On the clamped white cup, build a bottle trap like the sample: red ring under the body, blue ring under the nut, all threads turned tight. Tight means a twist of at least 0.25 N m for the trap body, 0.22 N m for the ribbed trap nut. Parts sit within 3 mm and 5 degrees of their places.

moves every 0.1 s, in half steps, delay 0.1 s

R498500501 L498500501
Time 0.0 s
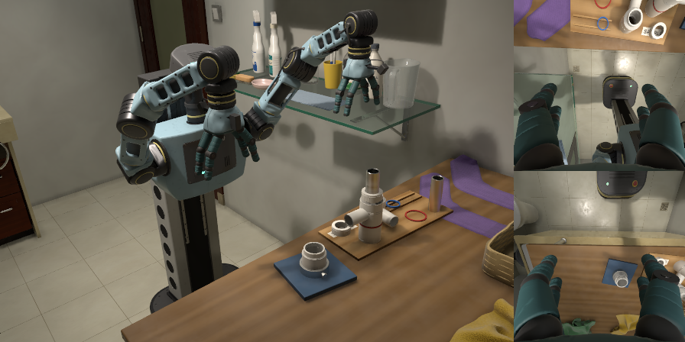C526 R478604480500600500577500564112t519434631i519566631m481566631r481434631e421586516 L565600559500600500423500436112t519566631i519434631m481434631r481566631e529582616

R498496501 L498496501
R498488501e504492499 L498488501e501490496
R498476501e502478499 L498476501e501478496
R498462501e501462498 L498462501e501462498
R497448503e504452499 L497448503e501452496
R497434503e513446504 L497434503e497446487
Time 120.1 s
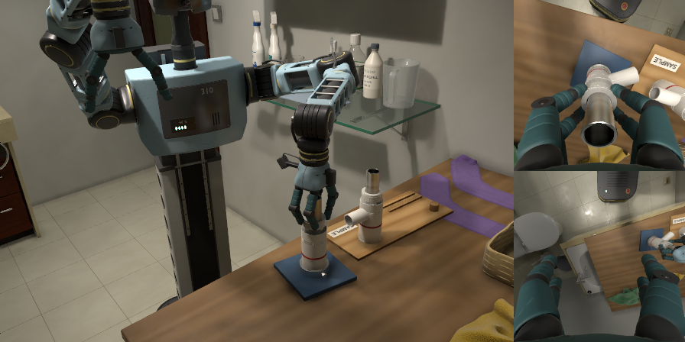C526 R440553443500600500593500537112t519434631i519566631m481566631r481434631e398535496 L524631461500600500564500576030t519522630i519476631m481476631r481523630e547570535

L501498504500636500500t499485495i500527490m500526490r500475490
L501498504500658500500t499483494i500530487m500528488r500472488
L499498504500666500500m500529488
L499498504500670500500
L499498504500670500500m500528488
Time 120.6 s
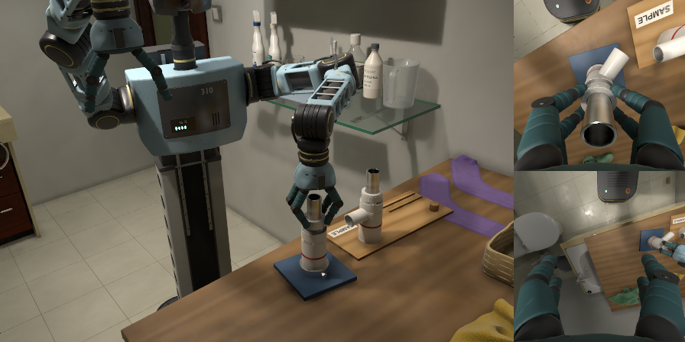C526 R440553443500600500593500537112t519434631i519566631m481566631r481434631e398535496 L524631461500600500599500488029t519522630i519477631m481476631r481523630e547572535

L498498506500670500500
L498498506500670500500
L500498506500670500500i500528488r500473488
L500498506500670500500e499508498
L500498506500670500500
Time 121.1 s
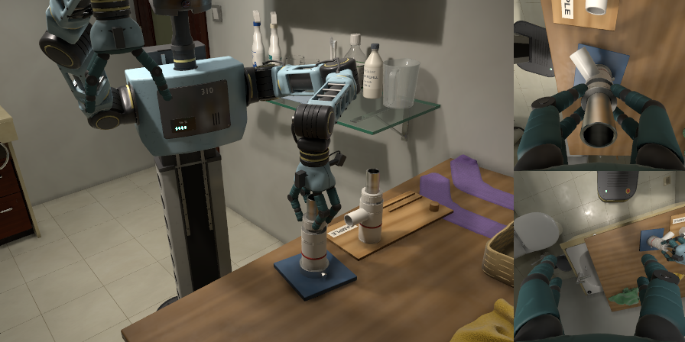C526 R440553443500600500593500537112t519434631i519566631m481566631r481434631e398535496 L524631461500600500544500410029t519522630i519477631m481476630r481523630e548574535

L500498506500670500500
L500498506500670500500
L500498506500670500500
L500498506500670500500i500529488r500471488
L500498506500670500500
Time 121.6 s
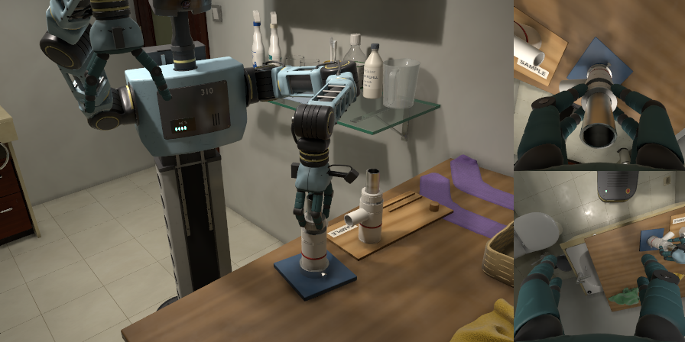C526 R440553443500600500593500537112t519434631i519566631m481566631r481434631e398535496 L524631461500600500440500420030t519522630i519477630m481477630r481523630e548576534

L500498506500670500500
L500498506500670500500e499504498
L500498506500670500500
L500498506500672500500
L500498506500672500500
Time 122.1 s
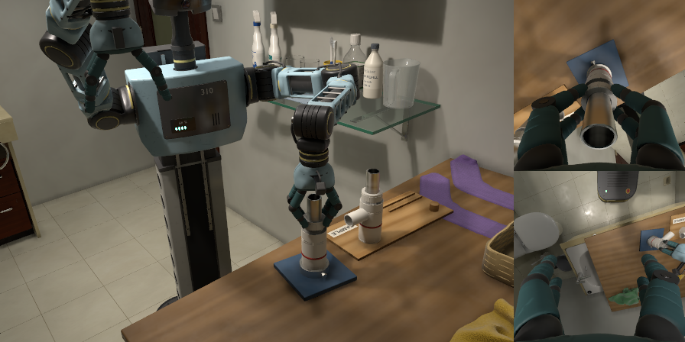C526 R440553443500600500593500537112t519434631i519566631m481566631r481434631e398535496 L524631461500600500401500517030t519522630i519477631m481477630r481523630e548577534

L503498505500670500500
L503498505500670500500t500487496i500522492m500521493r500479492
L503498505500670500500t500496499i500508498m500507498r500493498
L501498504500662500500t500501500i500499500m500499500r500501500
L501498504500622500500t500503500i500497500m500497500r500503500
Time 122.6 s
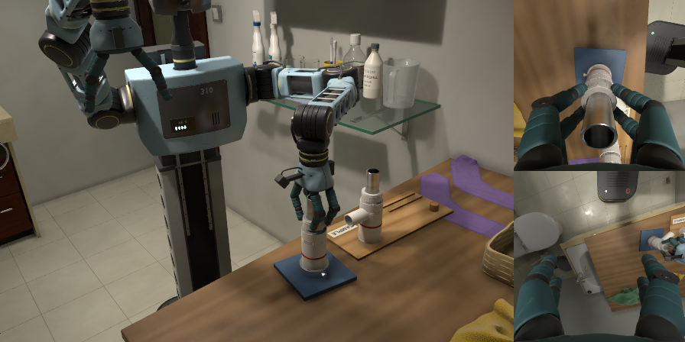C526 R440553443500600500593500537112t519434631i519566631m481566631r481434631e398535496 L524631461500600500471500596031t519523630i519475631m481475631r481523630e549579534

Lt500504500i500497500m500496500r500504500
hold
hold
L499498502500504500500
hold
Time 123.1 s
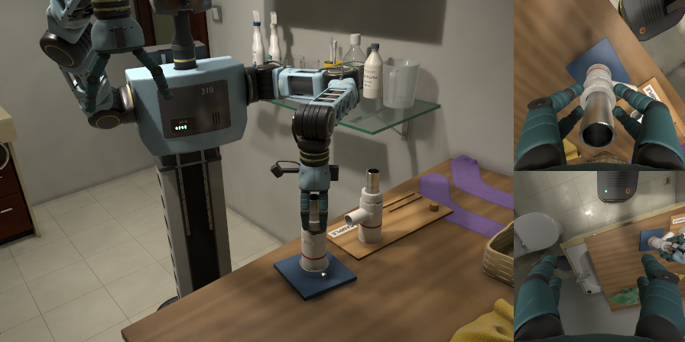C526 R441553443500600500593500537112t519434631i519566631m481566631r481434631e398535496 L524631461500600500513500599040t519527630i519471631m481471631r481527631e549579534

Li500500499
Lm500501500
L499498504500492500500
L499498504500452500500
L499498504500404500500e496490499
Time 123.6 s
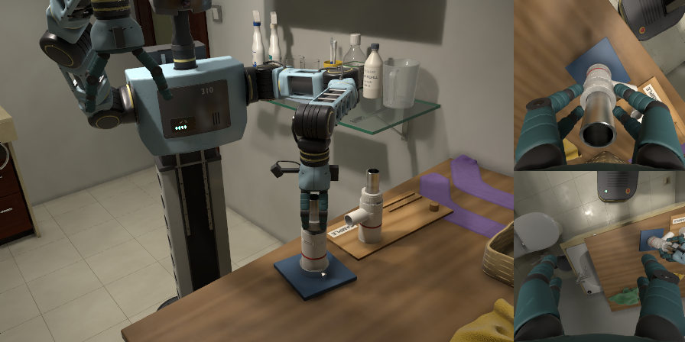C526 R440553443500600500593500537112t519434631i519566631m481566631r481434631e398535496 L524631461500600500508500600040t519527630i519471630m481472631r481528631e549579534

L499498502500364500500
L499498502500344500500
L499500502500338500500i500500501
L499498502500334500500t500501500m500499500r500501500
L499500502500334500500
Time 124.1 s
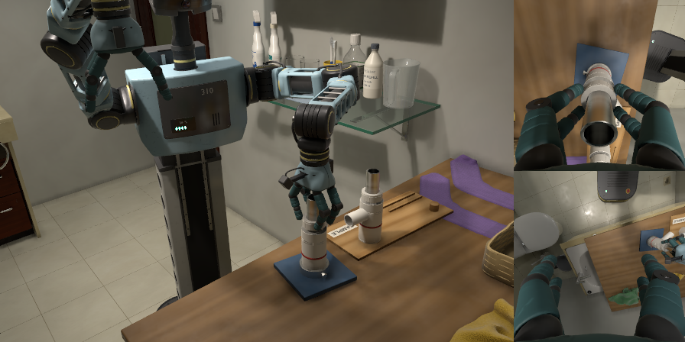C526 R440553443500600500593500537112t519434631i519566631m481566631r481434631e399536496 L524631461500600500424500565041t519527630i519471631m481472631r481528631e548578534

L499498502500334500500t499502500r500502500
L499500504500334500500t499501501
L499498504500332500500
L499500504500332500500
L499498502501332498500e494488498
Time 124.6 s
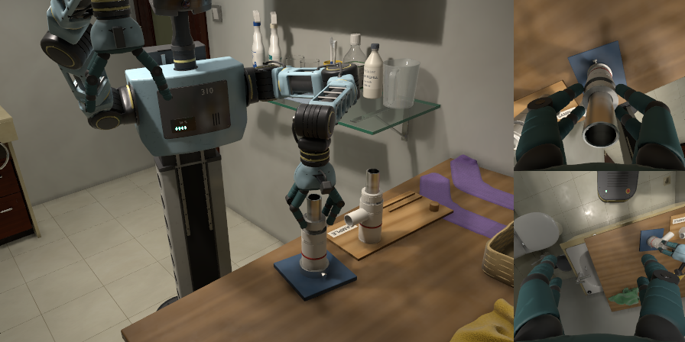C526 R440553443500600500593500537112t519434631i519566631m481566631r481434631e399536496 L524631462500600500407500463042t518529631i519471631m481471631r481529631e548577535

L499498502501332498500
L499498502501334498500
L498498501500334500500
L498500501500334500500
L498498501500332500500i500499500m500499500
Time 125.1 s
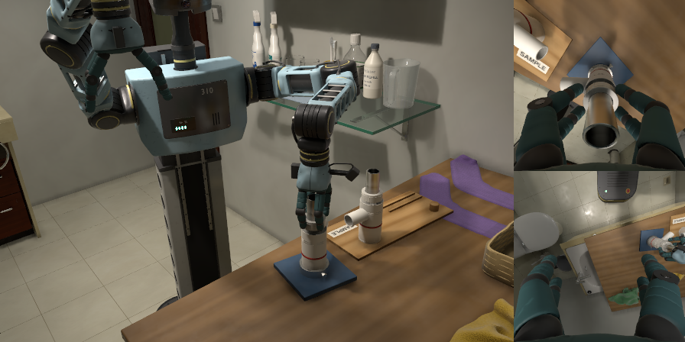C526 R440553443500600500593500537112t519434631i519566631m481566631r481434631e398535496 L524631461500600500490500401042t518529631i519471631m481471631r481530631e548575535

L499498502500332500500t500501500
L499498504500332500500e495488496
L499500504500334500500
L499500504500334500500
L499498502500334500500
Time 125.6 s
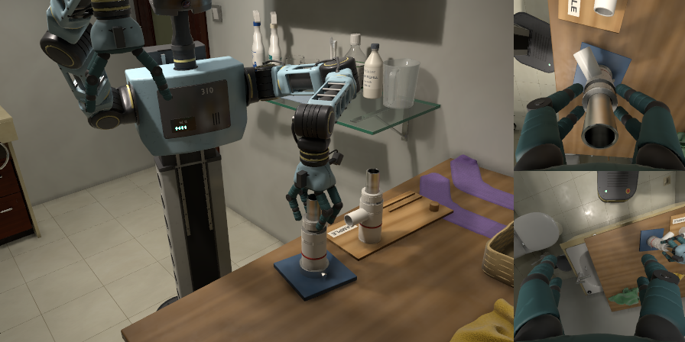C526 R440553443500600500593500537112t519434631i519566631m481566631r481434631e398535496 L524631462500600500583500445044t518530631i519470631m481470631r481530631e548573535

L499498502500332500500
L499498502500332500500
L499500502500332500500
L499498502500340500500t500495500i500505500m500505500r500496500e491486495
L499498502500374500500
